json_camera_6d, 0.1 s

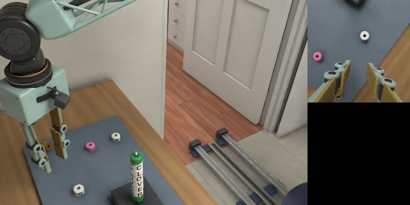R -254 135 799, -1 79 62, -55 51 -66, 42. Base. Camera 1526, 0 -79 -61
{"arm": {"position": [-0.254, 0.135, 0.799], "rotation": [0.835, 0.346, -0.429, -0.551, 0.510, -0.661], "gripper": 0.042}, "base": [0.000, 0.000, 0.000]}

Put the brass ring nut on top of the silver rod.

{"arm": {"position": [-0.254, 0.134, 0.800], "rotation": [0.835, 0.342, -0.432, -0.551, 0.507, -0.663], "gripper": 0.042}, "base": [0.000, -0.047, 0.000]}
